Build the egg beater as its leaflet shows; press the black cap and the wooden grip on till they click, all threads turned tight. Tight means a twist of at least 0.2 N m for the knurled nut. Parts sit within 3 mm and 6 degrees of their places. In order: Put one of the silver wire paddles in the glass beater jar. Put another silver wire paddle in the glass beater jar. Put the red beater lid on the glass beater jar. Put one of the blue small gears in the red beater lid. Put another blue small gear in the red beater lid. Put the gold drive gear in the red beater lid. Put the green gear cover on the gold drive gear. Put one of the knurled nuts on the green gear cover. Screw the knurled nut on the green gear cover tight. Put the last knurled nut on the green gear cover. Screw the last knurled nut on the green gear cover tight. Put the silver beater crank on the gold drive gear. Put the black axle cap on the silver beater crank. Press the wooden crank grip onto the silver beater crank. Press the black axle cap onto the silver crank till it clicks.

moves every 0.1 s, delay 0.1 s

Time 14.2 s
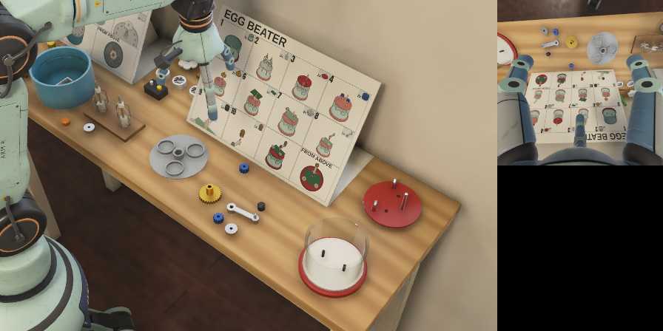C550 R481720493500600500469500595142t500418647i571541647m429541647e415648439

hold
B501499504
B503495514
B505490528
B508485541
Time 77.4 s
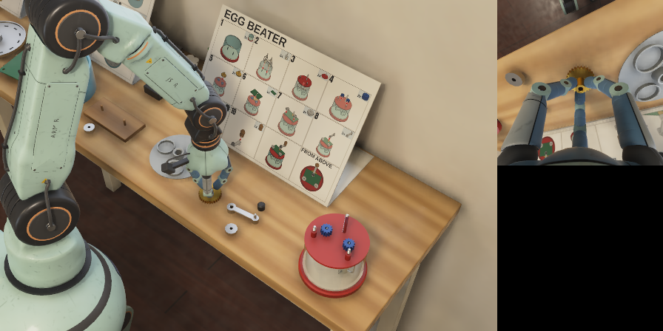C550 R483785482500600500501500600013t500485647i513508647m487507647e437652458

Rt500508497i492495496m509495495
Rt500514493i485491490m516491489
Rt500516492i480489487m520489486
R500498500
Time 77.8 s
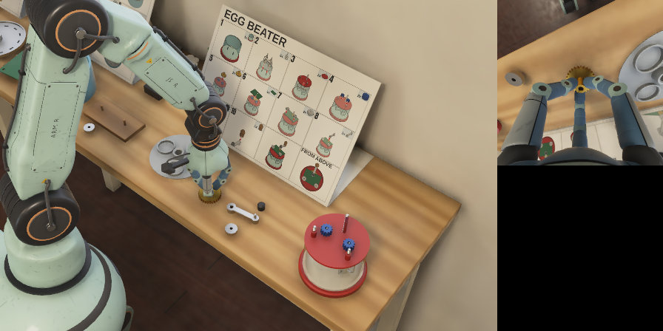C550 R483785482500600500501500600010t500488646i512507646m489506646e437652458

R502490499m519490488
R505481497
R513471491m518491488
R522463486
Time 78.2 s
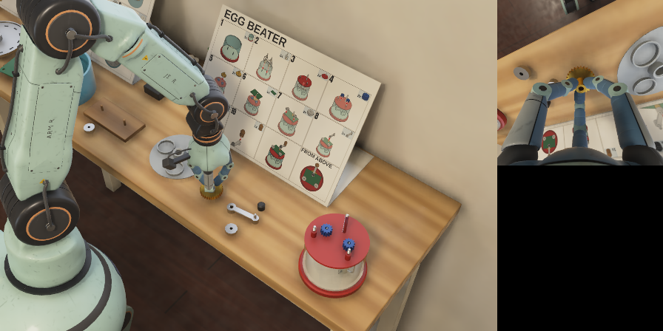C550 R485779481500600500501500600009t500488646i512507646m490505645e435651456

R530462481
R534465478
R537467477
R538468476m518492489
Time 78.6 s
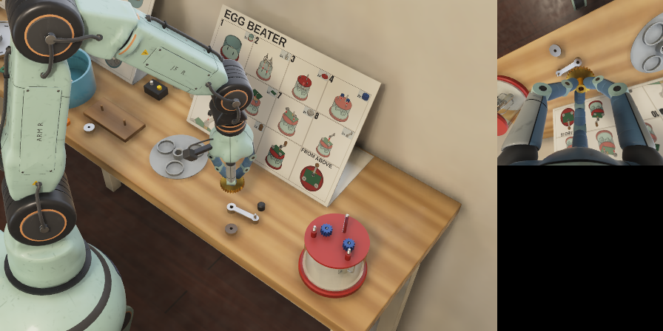C550 R498763472500600501501499600009t500488646i512507646m490505645e431649452

R539470475
R540472475
R541474475
R541475475499499500500
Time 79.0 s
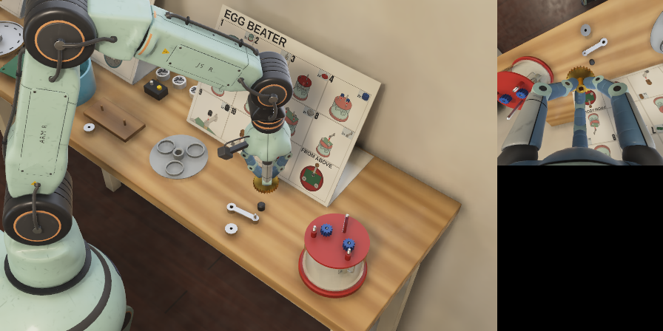C550 R516750462500600501501499600009t500488646i512507646m490506645e437651451

R541477474
R542479473
R543482472500500499500
R543486473
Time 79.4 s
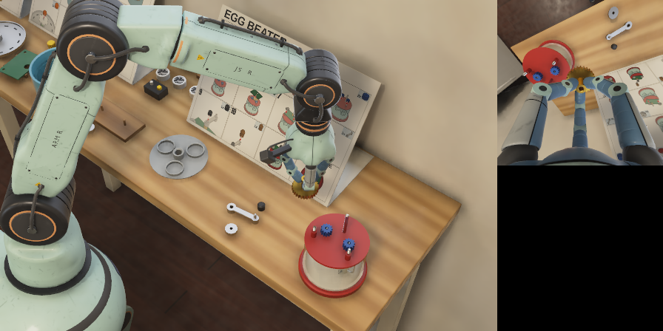C550 R534740450500600501500499600009t500488646i512507646m490506645e449655449

R539493475
R532502480i480489486m518493489
R520510488
R509514495
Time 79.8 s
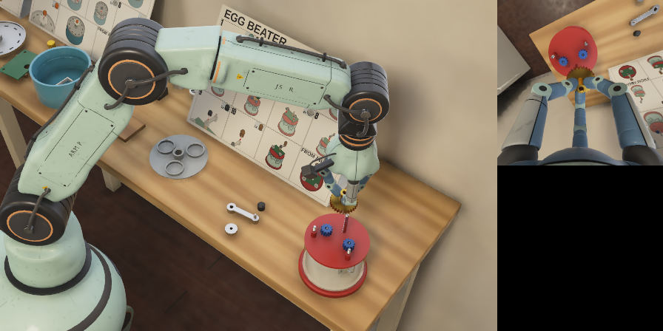C550 R550738440500600501500499600009t500488646i512507646m490506645e464663444

R502509498
hold
hold
hold
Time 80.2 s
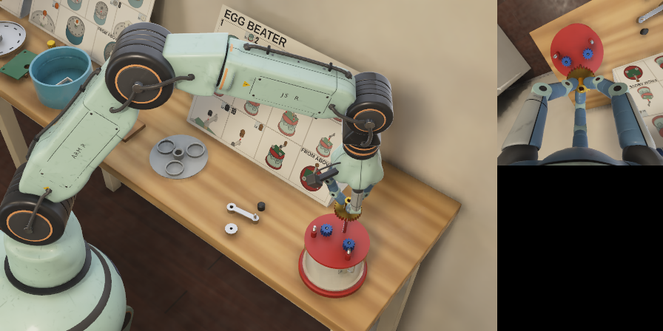C550 R552741440500600501500499600009t500489646i512507646m490506645e466665444

hold
R501507500499504502500
R501515500499508503500
R501520500500506502500
R500521500500502501500
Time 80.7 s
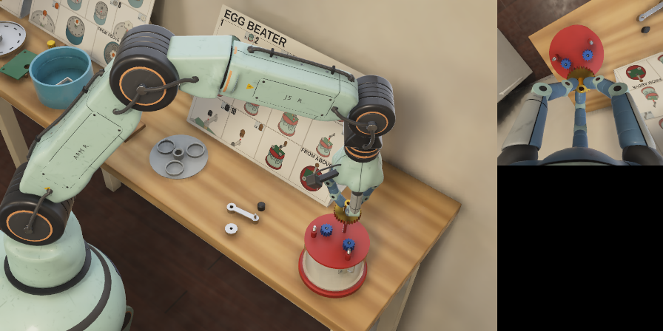C550 R552745440498600500506501600009t500489646i512507646m490506645e468666444

R500520500
R500521500t501514492i480490487m517493490
R500519500
R499516500
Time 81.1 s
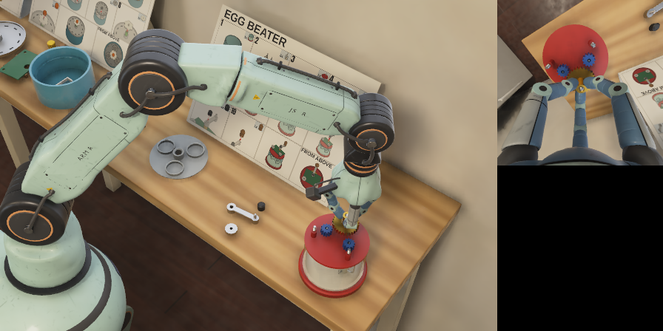C550 R552755439497600500507501600009t500489645i512507646m490506646e471669444

R500509500
hold
hold
Rt501510495i484492491m514495493
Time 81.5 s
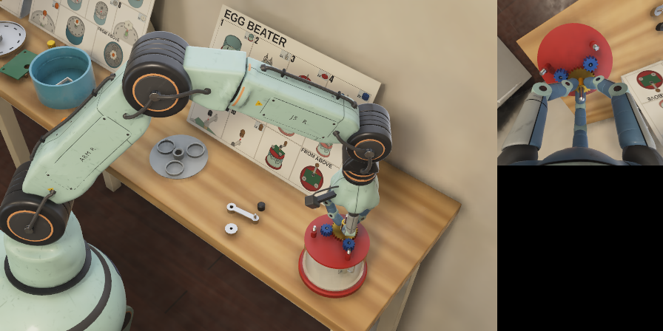C550 R552759439497600500507501600011t500488646i513508646m489507646e472669444

Rt500504498i494497497m505498498
Rt500499500i501500500m499500500
Rt500497500i503501500m497501500
Rt500495500i504502500m496502500
Rt500493500i505503500m494503500
Ri503502500
Rt500496501i501501500
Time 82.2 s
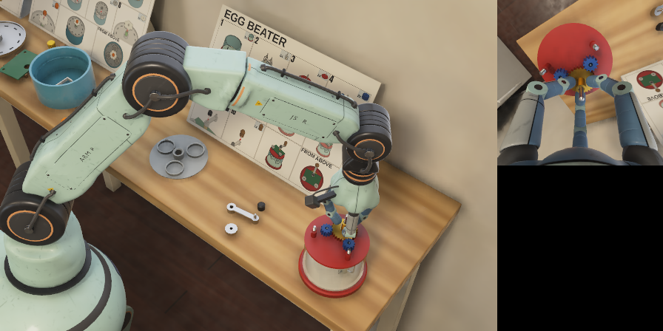C550 R552759439497600500507501600023t500481646i518510646m484510646e472669444

hold
hold
hold
R500490500
R499480501t500494500i506503500m494503500
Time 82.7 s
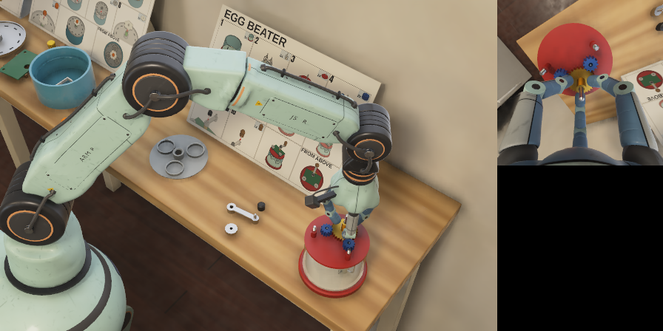C550 R552757439497600500507501600025t500479647i518511646m482510646e471669444

R494476506t500482500i516509500m484509500
R487475512t500471500i525514500m474515500
R474477520500503500500t500464500i532518500m468518500
R464480528500506500500t500473500m475514500
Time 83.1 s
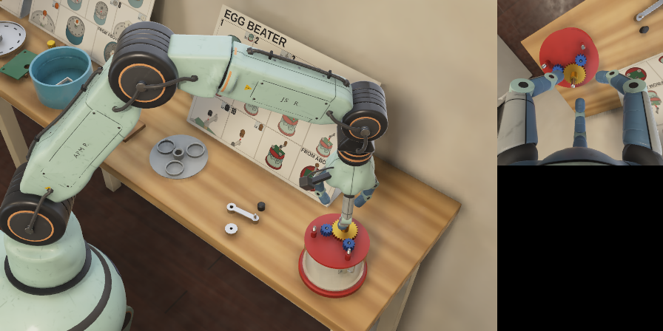C550 R548748443497600500508501600066t500458647i535520647m465520647e467665445

R459484532500508500500
R457488533500510500500
R457491532500510501500
R457492533500510501500i501501500
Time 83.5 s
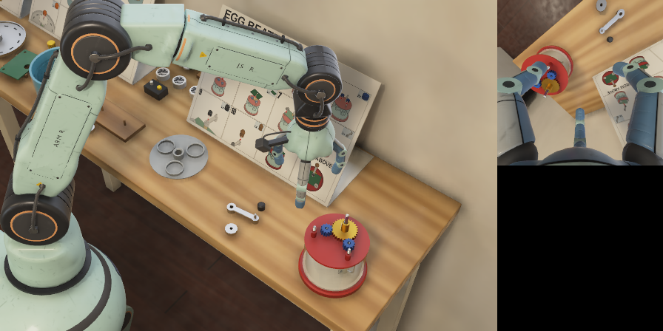C550 R529741457498600500521501598110t500437647i554531646m445531647e450656450

R457493533500510501500
R456494534500510501500
R457496533500510500500
R457497533501510500500
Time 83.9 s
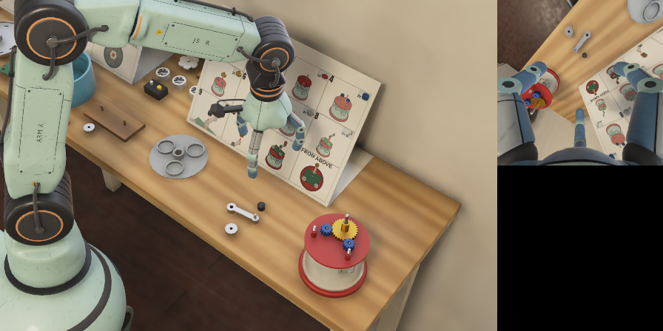C550 R508738473499600499537501593111t500436647i555532647m445531647e429649451

R456497534501510501500
R456497534500510501500
R457498534500510501500
R457499534501510501500
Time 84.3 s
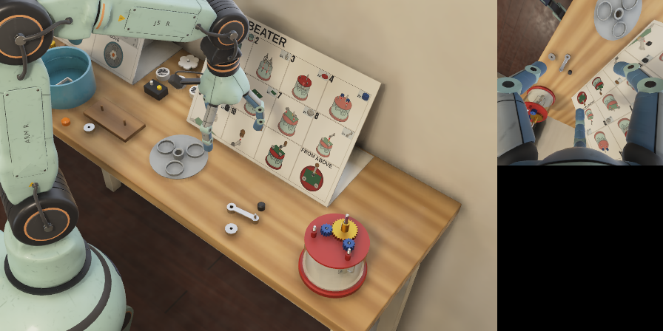C550 R490737486499600499550501587111t500436647i555532647m445531647e420647448

R457500533501510501500
R456501534501510500500
R456501534501510500500
R456501534501510501500
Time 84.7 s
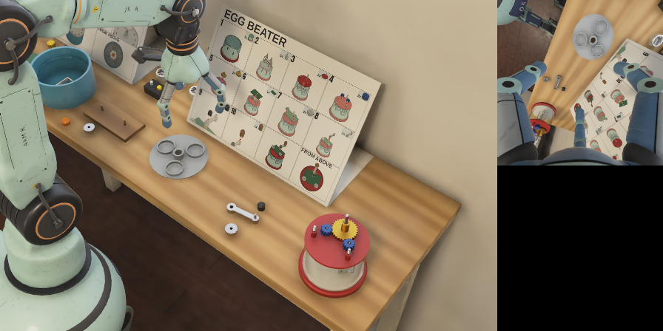C550 R471737500500600499562501578111t500436647i555532647m445531647e414646443

R456502534501510501500
R457503534501509501500
R456503535500510501500
R455503535500510501500
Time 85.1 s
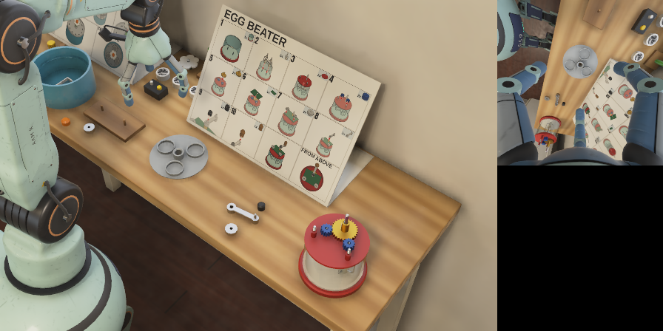C550 R452738514500600500573500568111t500436647i555532647m445531647e416646441

R456504534501510501500
R456505534501510501500
R456506534501510501500
R456506535501510501500
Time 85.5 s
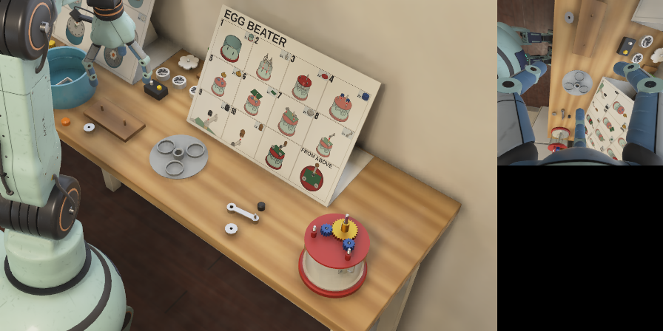C550 R432740529500600499583500556111t500436647i555532647m445531647e419647448

R456507534501510501500
R456508534501510501500
R456509535501510501500
R455510535501510501500
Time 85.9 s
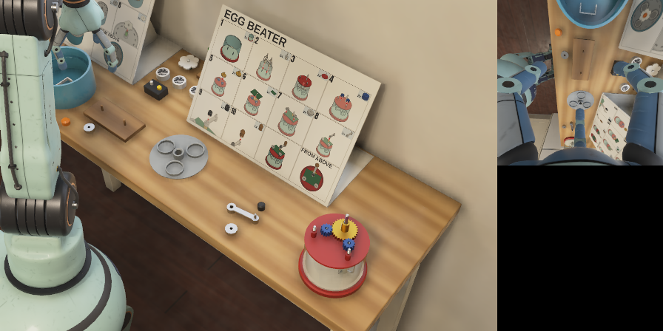C550 R413743543500600500591500542111t500436647i555532647m445531647e419649461

R455510534501510501500
R457511533500510500500
R457513534500510500500
R457514534501509501500
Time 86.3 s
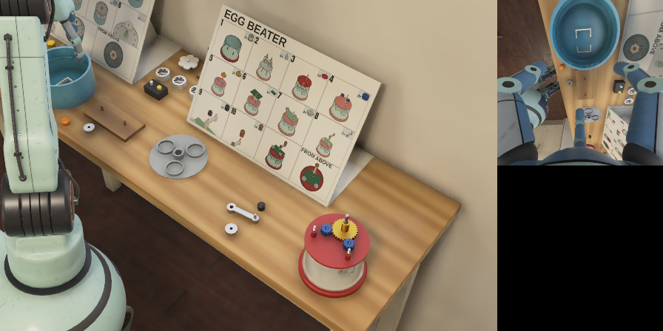C550 R393747557500600499596500528111t500436647i555532647m445531647e413655477

R457515533501510501500
R458517532501510500500
R458520532501510500500
R459523532501510500500
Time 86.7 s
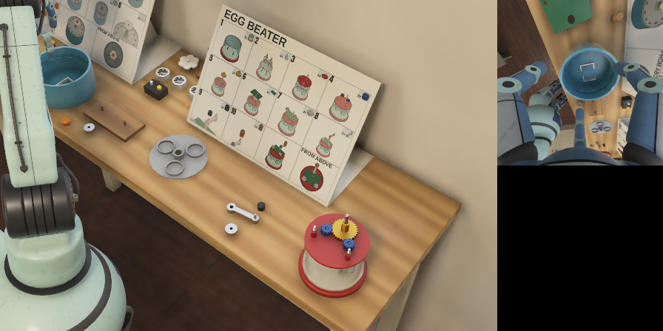C550 R375754571501600499599500513111t500436647i555532647m445531647e404664492

R461527530501509501500
R464531528501508501500
R470536524501505500500
R478539518
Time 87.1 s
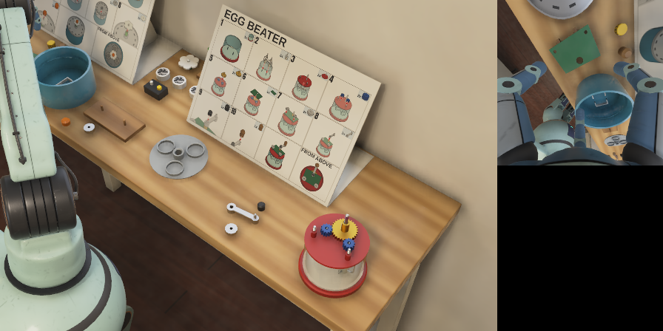C550 R358766584500600499600500500111t500436647i555532647m445531647e392679506

R487533510
R495523504
R499513501
hold
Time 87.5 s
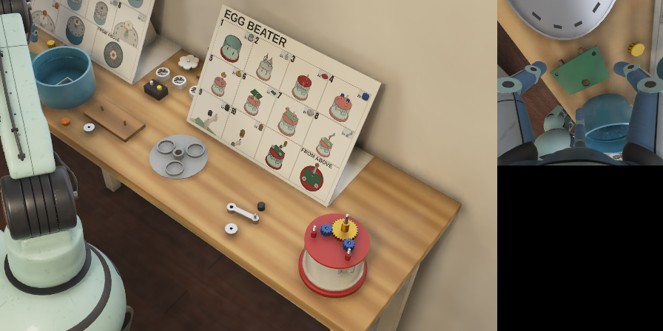C550 R353778587501600500600499500111t500436647i555532647m445531647e387689512

hold
hold
hold
R501509500t500503500i497498501m503499501
R502518500t500507500i492495501m508496501
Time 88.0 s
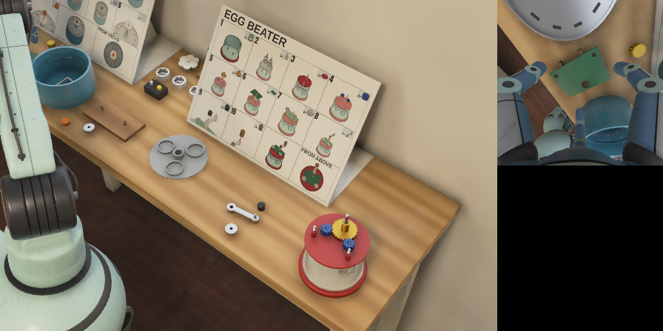C550 R353780587500600500600500500110t500437647i554531647m445531647e387690512

R502521500t500502500i498499500m502499500
R501518500t500504500i494497500m505497500
R499510498t500501499i497498499m502499499
R497503495
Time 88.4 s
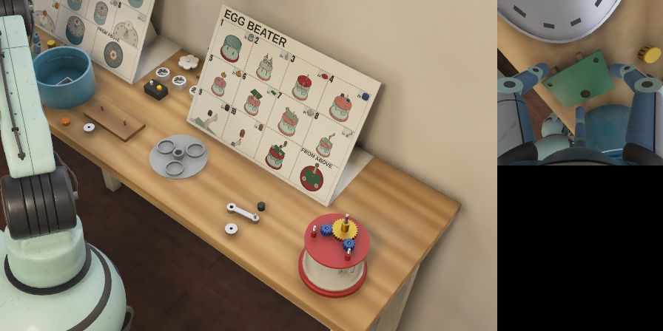C550 R354787587500600500600500500100t500441647i549529647m450529647e387692514

R496500494t500503500i502501500m503498500
R497500495t500504500m504498500
R498500496t500504500m504498500
R498500497t500504500m504498500
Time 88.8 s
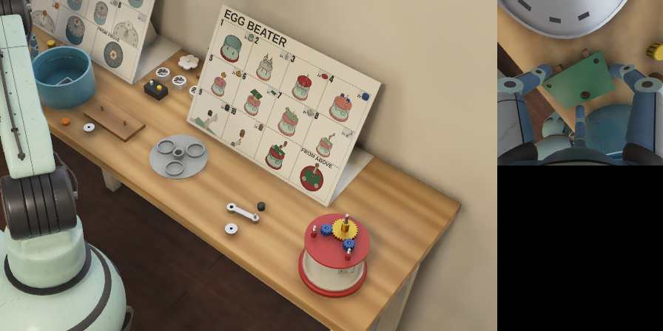C550 R352787585500600500600500500094t500446646i550529647m455526647e386691513

Rt500503500m504498500
Rt500503500m504497500
Rt500504500m504497500
Rt500505500m504497500
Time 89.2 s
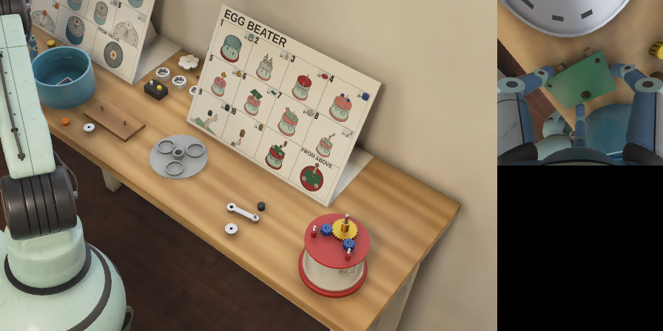C550 R352787585500600500600500500089t500449646i551529647m458524647e386691513

Rm504498500
Rt500501500i498499500m502499500
Rt500504500i493496500m506496499
Rt500507500i490494500m509494499
Rt500507499i491495500
Rt500508499m509494498
R500498500
R500491500
